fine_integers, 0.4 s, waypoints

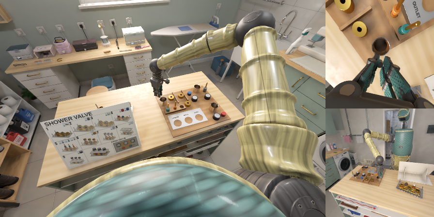R 789 -174 969, -1 -2 -100, -71 70 0, 13. Base. Head -16 50. Camera 124 -22 1614, 61 -17 -77, -27 -96 0
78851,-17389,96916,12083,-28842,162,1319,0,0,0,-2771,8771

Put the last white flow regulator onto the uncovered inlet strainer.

78139,-2165,96962,16631,-26573,105,953,1,0,-2,-2768,8770
